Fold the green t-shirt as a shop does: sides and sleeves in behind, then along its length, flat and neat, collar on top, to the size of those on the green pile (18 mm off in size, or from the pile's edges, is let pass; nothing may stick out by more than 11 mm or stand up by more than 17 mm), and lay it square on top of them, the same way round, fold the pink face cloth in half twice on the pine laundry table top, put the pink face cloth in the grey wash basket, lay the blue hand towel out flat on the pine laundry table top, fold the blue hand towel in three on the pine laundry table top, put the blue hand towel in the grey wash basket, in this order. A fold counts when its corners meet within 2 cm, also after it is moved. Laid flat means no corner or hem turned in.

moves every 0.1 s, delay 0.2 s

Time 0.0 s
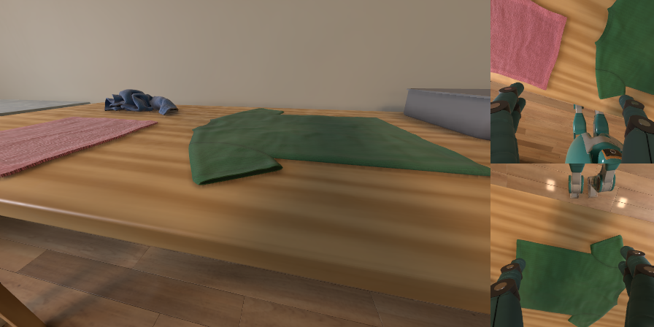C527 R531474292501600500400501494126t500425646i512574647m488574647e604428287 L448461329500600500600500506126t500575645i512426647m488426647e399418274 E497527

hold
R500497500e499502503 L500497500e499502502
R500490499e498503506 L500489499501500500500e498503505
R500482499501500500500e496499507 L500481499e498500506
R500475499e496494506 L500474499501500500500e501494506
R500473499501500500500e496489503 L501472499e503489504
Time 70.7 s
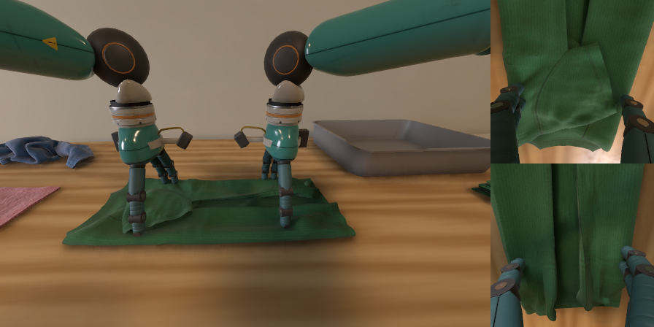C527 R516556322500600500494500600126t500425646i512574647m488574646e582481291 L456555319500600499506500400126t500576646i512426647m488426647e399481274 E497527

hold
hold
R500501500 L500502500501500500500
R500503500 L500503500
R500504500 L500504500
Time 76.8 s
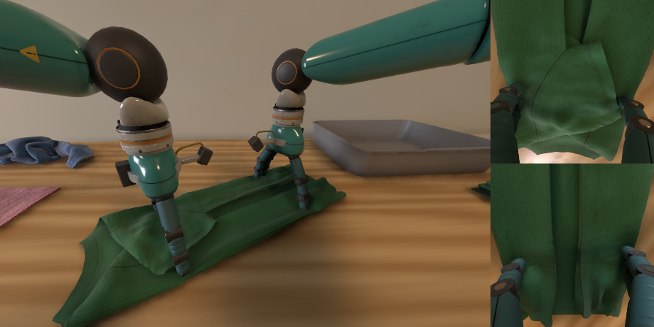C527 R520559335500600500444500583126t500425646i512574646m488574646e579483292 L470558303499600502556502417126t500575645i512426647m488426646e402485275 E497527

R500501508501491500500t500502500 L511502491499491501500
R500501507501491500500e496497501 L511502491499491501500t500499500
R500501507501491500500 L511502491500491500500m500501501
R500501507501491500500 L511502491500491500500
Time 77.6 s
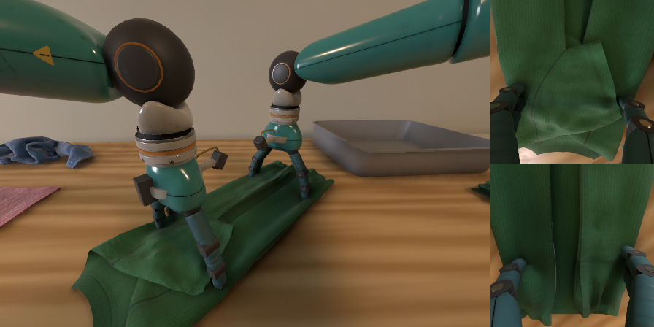C527 R519559340500600500424500565126t500426645i512574646m488574646e575482293 L479558296499600502576502435126t500575645i512426647m488426647e408488278 E497527

R498501505500491500500t500501501 L512502492499491501500
R498501505500492500500 L511502494499492501500
R499501503501494500500 L508502496500494500500
R500501502 L505502497
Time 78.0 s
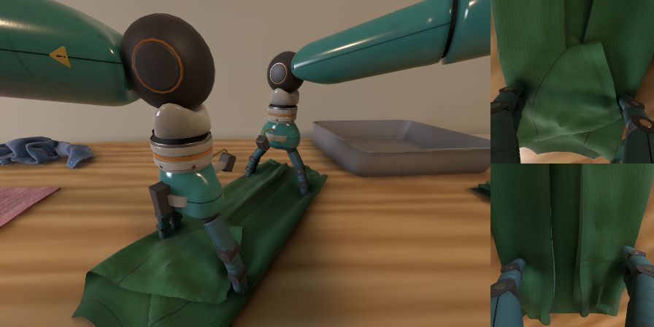C527 R518559342499600500416500554126t500424646i512574646m488574646e573483293 L485558292498600501584502446126t500575645i512426647m488426647e413490279 E497527

Lt500499501
R500501501 Lm500501500
hold
hold
R500501501500498500500 L502502499500498500500m500501500
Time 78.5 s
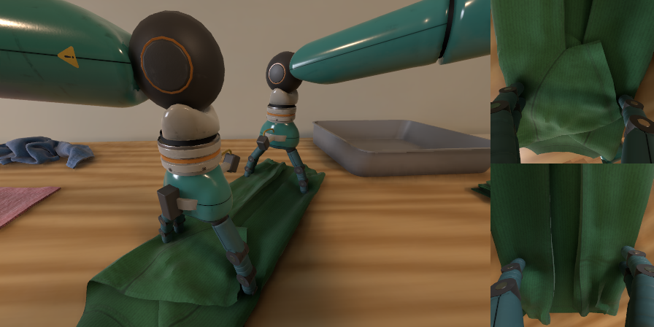C527 R518559342500600500415500553126t500424646i512574646m488574646e573483293 L486558292498600501585502447126t500575646i512426647m488426647e414491279 E497527

R499501502500497500500 L504502498500497500500
R499501503500495501500t500502500 L507502496500495501500
R498501503501494501500 L509502496500494501500
R498501503501493500500 L510502495500493501500
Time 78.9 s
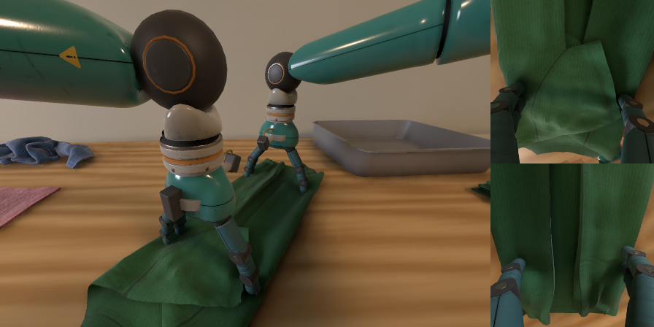C527 R518559343500600500413500549126t500425646i512574646m488574646e572483293 L487558291498600501587502450126t500575646i512426647m488426647e415491280 E497527

R498500503500492500500 L511502495500492500500t500500499
R497501503500492500500t500502501 L513502495500491500500
R497501503500492500500 L513502495500491501500
R497500503500492501500 L513502496500492501500
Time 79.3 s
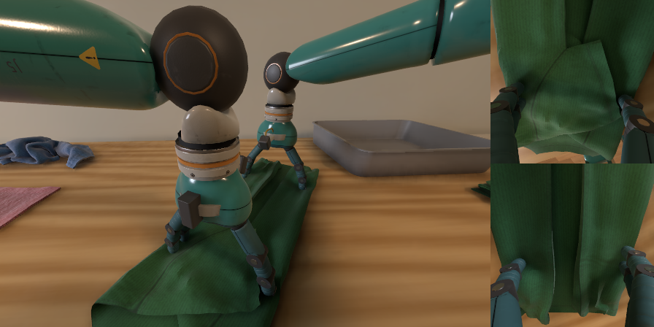C527 R517559344500600500408500539126t500425645i512574646m488574646e570483294 L492558289498600501592502461126t500575645i512426647m488426647e419493281 E497527

R497500502501492501500 L513502496500492500500t500501500
R497501502501492500500 L513502496500491500500
R497501502500492500500 L514502496500491500500
R496501502500492500500 L514502496500492500500
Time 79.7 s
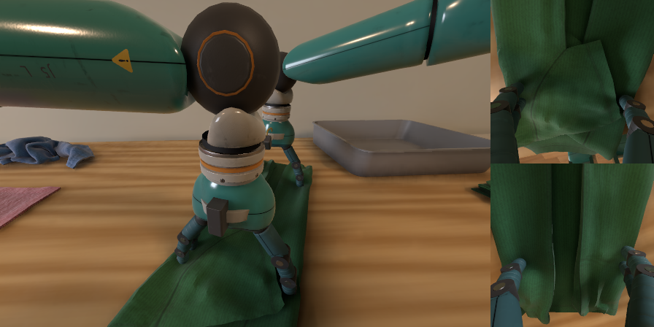C527 R515559344499600500404499528126t500426645i512574646m488574646e568483294 L497558287498600501596502472126t500576645i512426647m488426647e425495282 E497527

R496501501500491500500 L513502496500492500500t500499501
R496501501500491500500 L513502497500491500500
R497501501500492500500t500501500 L513502497500491500500
R497501501500492501500 L514502497500492500500
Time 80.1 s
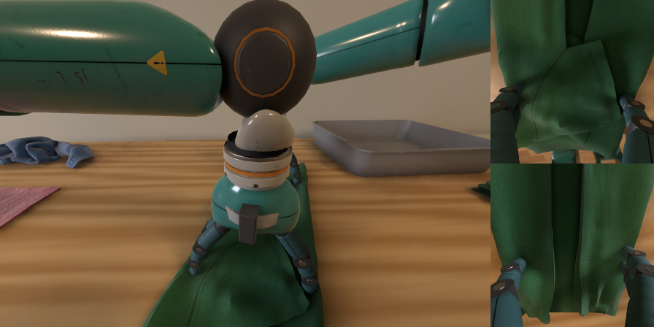C527 R514559345500600500401500515126t500426646i512574646m488574646e566483294 L503558286498600501599502484126t500576645i512426647m488426647e430496282 E497527

R497501500500492501500t500500501 L514502498500492501500
R496501500500492500500e498497501 L514502498500491501500
R496501500500492500500t500500501e497496501 L513502498500491500500
R497501499500492500500 L512502499500492500500
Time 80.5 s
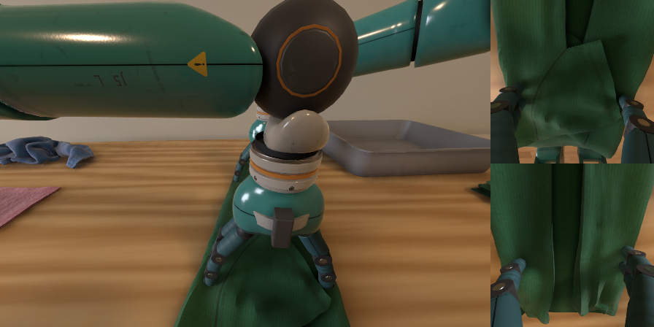C527 R512559345499600500400499502126t500424646i512574646m488574646e565483294 L510558285498600500600502498126t500575646i512426647m488426647e436497282 E497527

R497500500500493500500 L511502500500493501500
R498501500500495500500t500502500 L509502500500495501500
R498500500500497501500 L506502500500496500500
R499501500 L503502500m500500501
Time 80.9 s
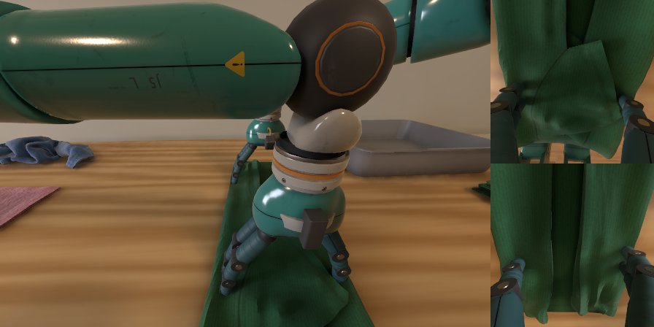C527 R511559345500600500400500493126t500425646i512574646m488574646e563482294 L514558285498600500600502507126t500575646i512426647m488426647e440498282 E497527

hold
L501502500
Lm500501500
hold
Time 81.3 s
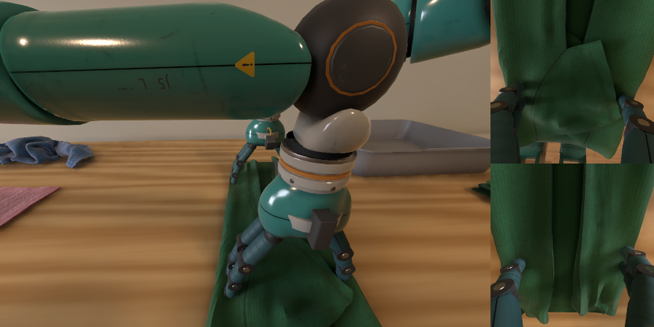C527 R511559344499600500400499492126t500425645i512574646m488574646e564482294 L514558285498600500600502508126t500575646i512426647m488426647e441499282 E497527

hold
R499501500500499500500 Li500501500
R497501499500498500500 L500502499499498501500
R496501498500498500500 L500502498499497501500
R495501497500498500500 L500502498500497500500
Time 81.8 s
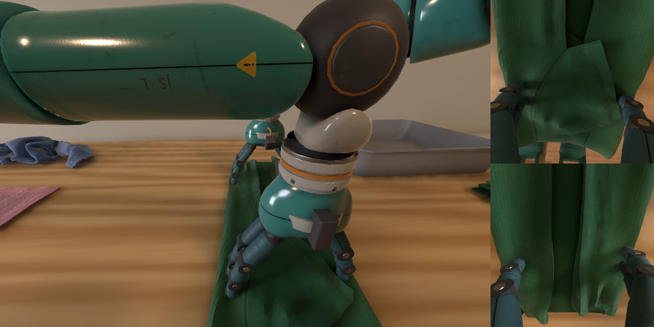C527 R510559344499600500400499491126t500425645i512574646m488574646e563483294 L514558284498600500600502509126t500575646i512426647m488426647e441499282 E497527

R494501497500497500500 L500502498500497500500
R495501498 L500502498
R497501499500498501500 L500502498t500499500
L500502499500499501500
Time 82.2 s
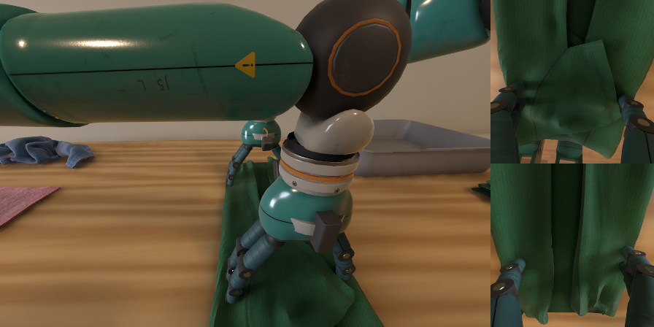C527 R508559343500600500401500487126t500425645i512574646m488574646e562483294 L514558284498600500599502512126t500575646i512427646m488426647e441499282 E497527

R500501500500500500500
Rt500502501 Lt500499500
Lm500500499
Ri500499501 E493499
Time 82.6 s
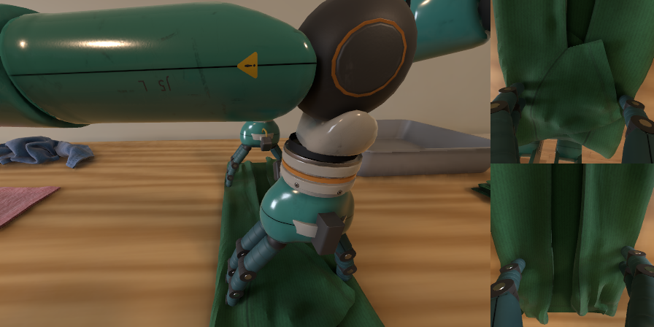C527 R508559343500600500401500487126t500425645i512574646m488574646e562483294 L514558283498600500599502513126t500576645i512427646m488426647e441499282 E497527

E471496
Li500500501 E439491
Ri500499500 Lm500500501 E407486
E385482
Lt500498501 E381481
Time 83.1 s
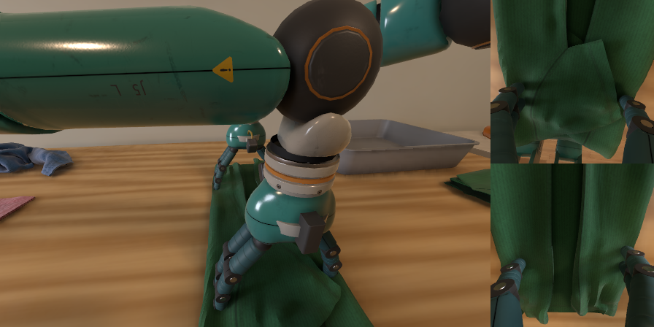C525 R483560342500600500406500466126t500425645i512574647m488574646e546483306 L502559285498600500594502534126t500576645i512426647m488426646e431500268 E484525

E394484
Li500500499 E425488
Lm500501500
hold
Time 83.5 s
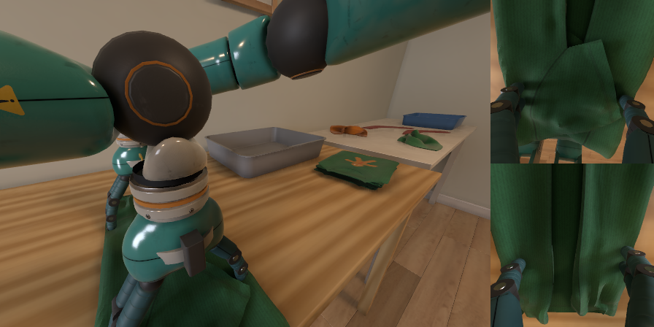C521 R437562324500600500429500430126t500425645i512574647m488574646e509485317 L478560280498600499571502570126t500575645i512426647m488426647e420501235 E460521

Lt500498501
hold
hold
hold
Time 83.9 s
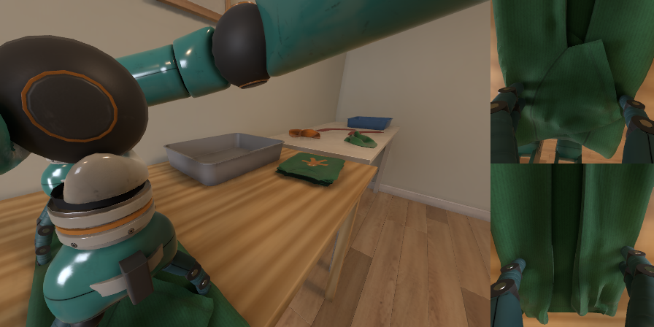C520 R428562317500600500436500423126t500425645i512574647m488574646e500485318 L473561278498600499564502576126t500575645i512426646m488426646e420502228 E454520

hold
Li500500501
Lt500498502
R500500500t500504501i500496500m500496500 Lt500495502i500505501m500504501
R500496500t500512500i500488500m500488500 L500497500t500488500i500513500m500512500
R500491500i500488500m500488500 L499491500m500512500
R500484501t500510500i500489500m500489500 L497483500500500499500t500491499i500510499m500511499
R500479501t500507500i500489500m500489500 L496477500t500493499i500510499m500511499
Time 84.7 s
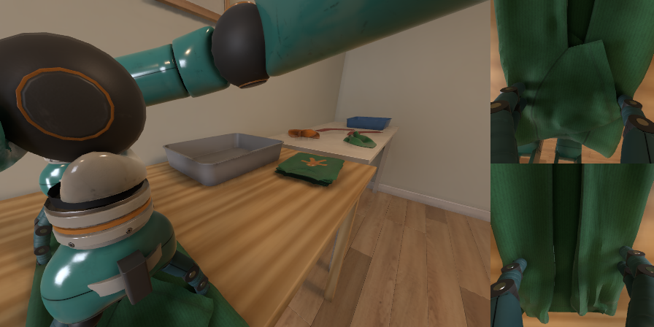C520 R428561317500600499436499423117t500432646i512567647m488566647e501484318 L473559278498600499564502576118t500568647i512433647m488433647e419501228 E454520

R500478500t500506500i500489500m500489500 L495477501501499499500t500494500i500511500m500512500
R501480500500499499500t500506500i500489500m500489500 L494481502501497500500t500494500i500512500m500513500
R502486501500494499500t500506499i500489500m500489500 L490486502500493500500t500493500i500513500m500513500
R502490502500489500500t500507499i500489500m500488500 L487489501500489500500t500493500i500512500m500512500
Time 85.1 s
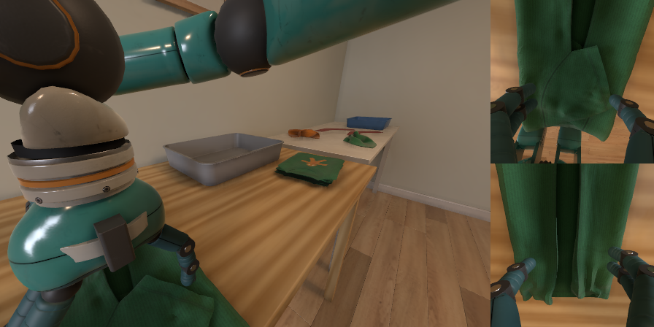C520 R428552318500600500436500423095t500441646i512553647m488553647e502480320 L471550278500600500563500577095t500559646i512446647m488447646e417496227 E454520

R502493504500487500500t500508500i500488500m500488500 L482490501500487500500t500492500i500512500m500512500
R502493505500486500500t500509500i500488500m500488500 L478491501500486500500t500492500i500512500m500512500
R503494506500486500500t500509500i500488500m500488500 L475492501500486500500t500491500i500512500m500512500
R504495507500485500500t500509500i500488500m500488500 L472493500500485500500t500490500i500512500m500511500
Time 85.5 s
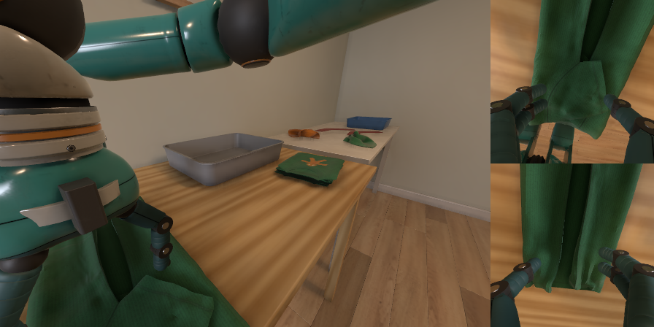C520 R429547319500600500449500414074t500450646i512541647m488540647e503478321 L464545279500600500550500587073t500551646i512460647m488461646e413494224 E454520

R504496507500485500500t500509500i500495500m500495500e503494503 L471494501500485500500t500490500i500505500m500505500
R503497507501485500500t500511500i500494500m500494500 L470495501500486500500t500489500i500505500m500505500
R503497507501486500500t500512500 L470496502500486500500t500488500i500503500
R502498506500486499500t500508500i500499500m500499500 L470497503500486500500t500495500i500501500m500501500
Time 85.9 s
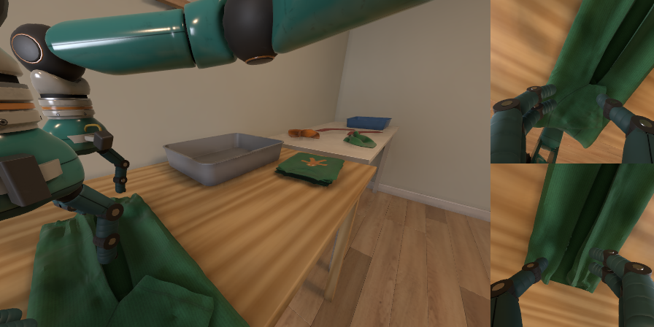C520 R430545322500600500470500405052t500460646i512530647m488529647e505476323 L452542279500600500529500596051t500540646i512471647m488472646e407492218 E454520

R502498506500485499500t500504499i500494499m500495499 L471498504500486500500t500495499i500506499m500505499
R501498504500485500500t500503500i500499500m500499500 L472498504500486500500t500497499i500501500m500501500
R500499503500486500500t500504499i500497499m500497499 L474499506500486500500t500495499i500502500m500502500
R499500502500486500500t500509499i500495499m500494499 L476500507500486500500t500491498i500505499m500505499
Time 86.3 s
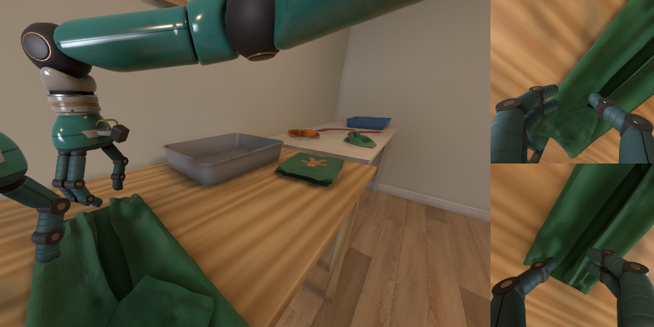C520 R431544325500600500495500400038t500470645i512525647m488525646e505475323 L437540280500600500505500600038t500531645i512475646m488476646e404491214 E454520

R498501501500485500500t500502500i500501500m500501500 L477501508500485500500t500500501i500499500m500499500
R498501501500485500500 L478500508500485501500t500500501
R498500500500486500500 L478500509500486501500
R497500500500486500500 L478501509500485500500
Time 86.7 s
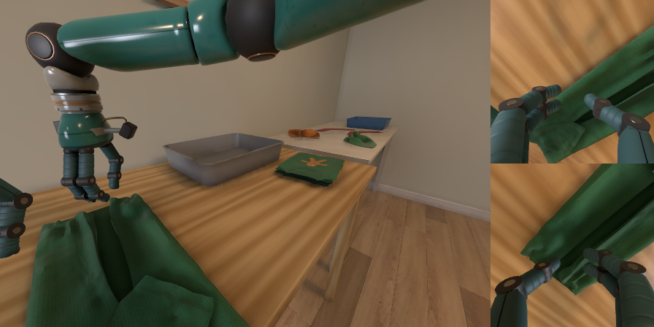C520 R430544325500600500517500401032t500474645i512524646m488524646e505476323 L427540283500600500483500599034t500527645i512476646m488476646e403490213 E454520

R497501499500485500500 L478503509500485500500
R496501499500485500500 L478503510500486501500
R496501498501485500500 L478503511500486501500
R496500498501486500500 L479503511501486500500
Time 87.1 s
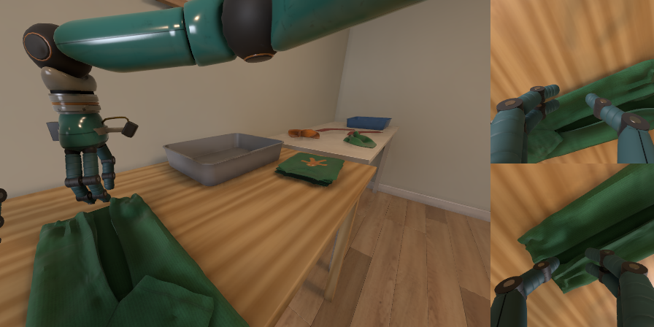C520 R429544325500600500536500407035t500473645i512526646m488526646e503476321 L418541287500600500464501593036t500527646i512475646m488475646e404489215 E454520

R495501498500486500500 L480504511501486500500
R495501498500486500500e495497496 L480504511500486501500
R496501497500488500500 L482504511500487501500
R495501497500489500500 L485504510500489500500
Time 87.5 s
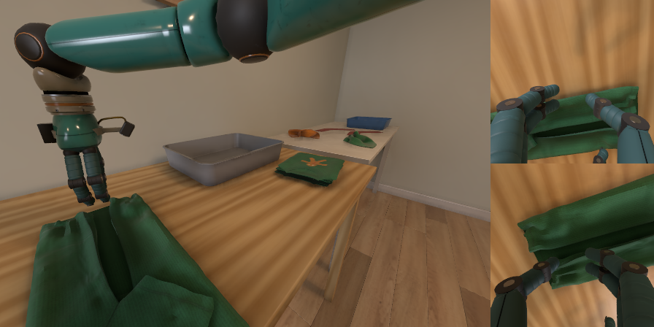C520 R427544324500600500556500417035t500473645i512526646m488526646e501476320 L409543291500600500444500583036t500527646i512474646m488475646e406488218 E454520

R496502497500491500500 L487504508500491500500
R497501498500493500500 L490503507501493500500
R498501498500494500500 L492503506501494501500
R498501498500496500500 L494502505500496501500
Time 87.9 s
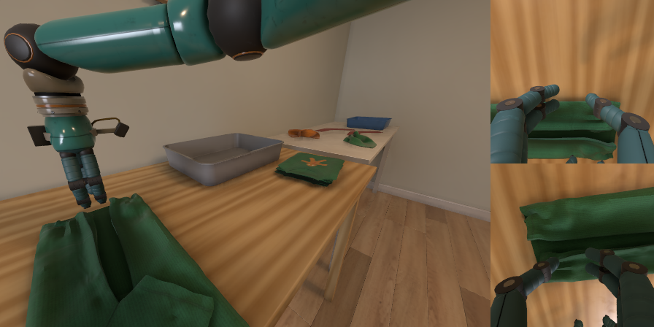C520 R425545323500600500568500427035t500473645i512526646m488526646e499476318 L402544295500600499432501573036t500527646i512474646m488475646e409488222 E454520

R499501499500498500500 L497501503500498500500
hold
hold
hold
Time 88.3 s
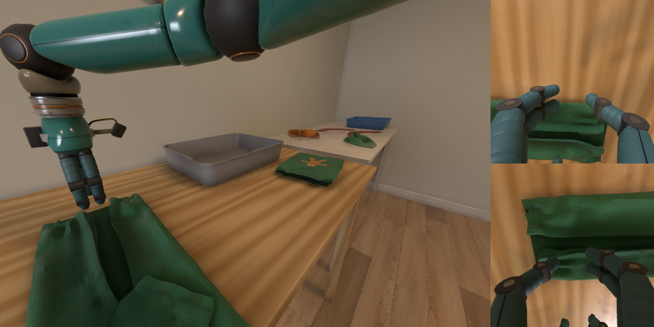C520 R425545322500600500572500431035t500473645i512526646m488526646e499476318 L400545297500600500428500570036t500527646i512474646m488475646e410487223 E454520

R500500500 E506503
E528509
E561519
E594529
E616537
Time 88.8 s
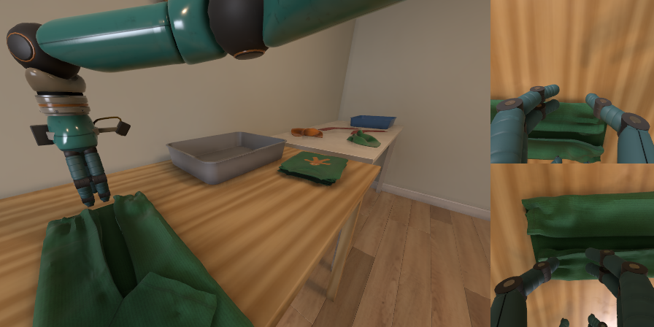C522 R435544330500600500564500423035t500473645i512526646m488526646e508476317 L408544307500600500436500577036t500527646i512474646m488475646e410487233 E460522

E624539
E615536
E589528
E553517
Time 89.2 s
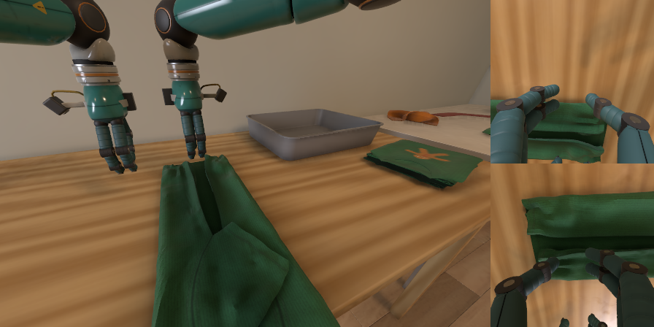C531 R494541349500600500519500402035t500473645i512526646m488526646e552472303 L459541342500600500481500598036t500527646i512474646m488475646e424483277 E489531

hold
hold
hold
hold
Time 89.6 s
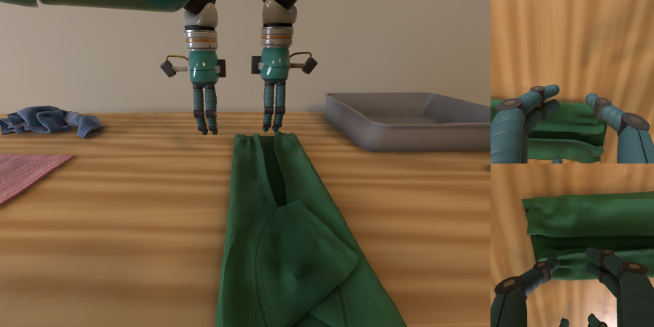C534 R516539349500600500501500400035t500473645i512526646m488526646e564471292 L481539348500600500499500600036t500527646i512474646m488475646e434482290 E500534

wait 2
B501499500
B505495500
B512487500
B518479500
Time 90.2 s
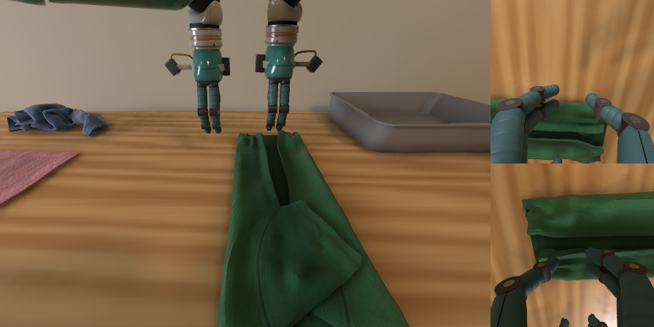C534 R516539349500600500500500400035t500473645i512526646m488526646e565471292 L481539349500600500500500600036t500527646i512474646m488475646e435482290 E500535

B523474500
B525471500
B524472500
B520477500
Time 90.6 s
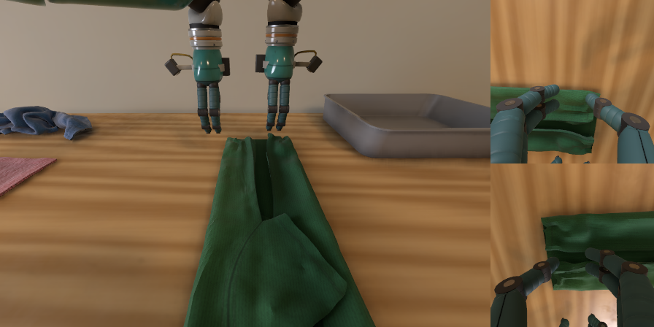C535 R516539349500600500500500400035t500473645i512526646m488526646e565471292 L481539348500600500500500600036t500527646i512474646m488475646e434482290 E500534

B514484500
B507492500
hold
hold
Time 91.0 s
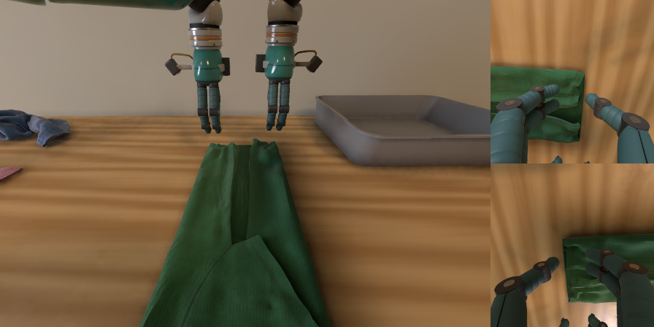C535 R516539349500600500500500400035t500473645i512526646m488526646e564471292 L481540348500600500500500600036t500527646i512474646m488475646e434481290 E500534

hold
hold
hold
hold
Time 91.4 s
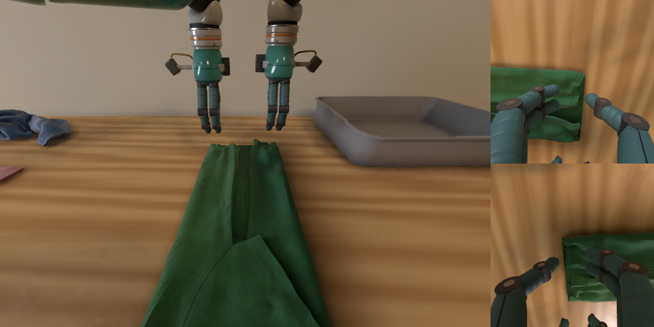C535 R516539349500600500500500400035t500473645i512526646m488526646e565471292 L481539348500600500500500600036t500527646i512474646m488475646e435482290 E500534

hold
R499503498 L500503499
R498506497 L500506498
R497510496 L501510497499500500500
R495512495499500500500 L501512496
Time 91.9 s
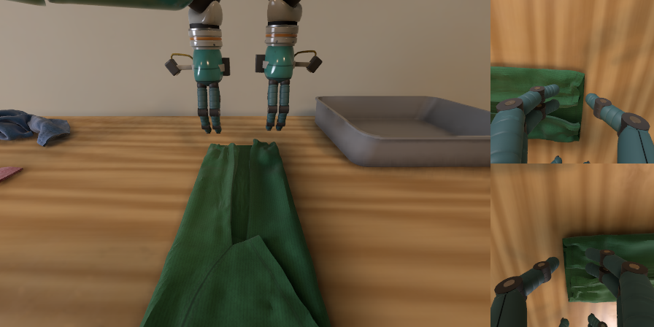C535 R516540348500600500501500400035t500473645i512526646m488526646e565471292 L481540348500600500500500600036t500527646i512474646m488475646e434482290 E500534

R496514495 L500513496
R498515496 L500513498
R499515498 L500514499
R499515499 L501514498
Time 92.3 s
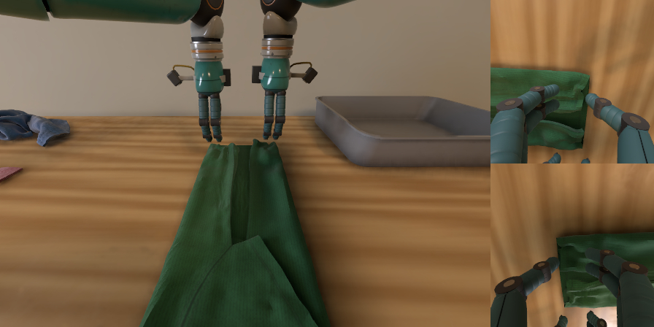C535 R514546346500600499500499400035t500473645i512526646m488526646e564475292 L481546347500600499500501600036t500527646i512474646m488475646e434485289 E500534

R499515499 L501514499
R499515499 L500514499
R500513500 L500511499
R500509500 L499508500
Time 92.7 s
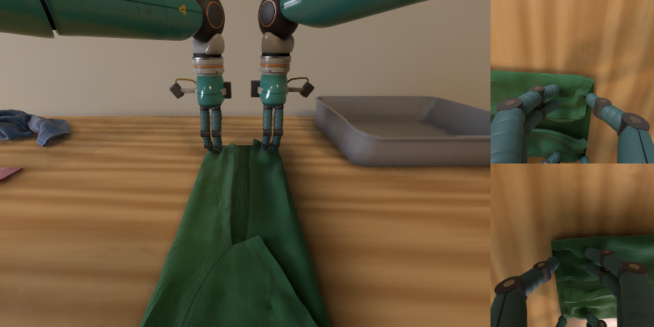C535 R514553345500600499501499400035t500473645i512526646m488526646e563479291 L481552346500600499500501600036t500527646i512474646m488475646e435488289 E500534

R500505500
L500501500
hold
hold
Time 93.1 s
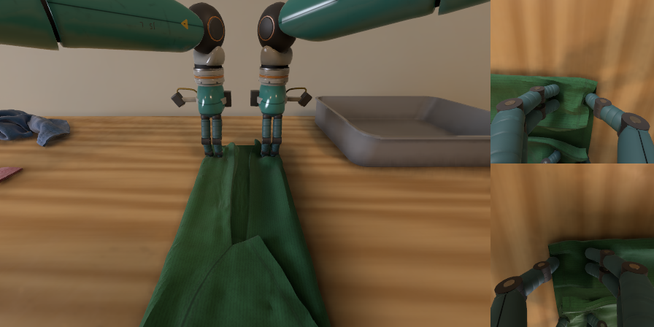C535 R514556345500600499501499400035t500473645i512526646m488526646e562480291 L481554346500600499500501600036t500527646i512474646m488475646e435489288 E500534

Ri500499500 Lt500499500
R500500499t500504500i500495500m500496500 L500500499t500494500i500504501m500504501
R500500498
R500500498t500504500m500496500 L500501498t500495500i500505500m500504500
R500500498t500504500i500495500m500496500 L500500497t500494500i500506500m500506500
R500500497t500504500i500495500m500496500 L499500497t500494500i500506500m500506500
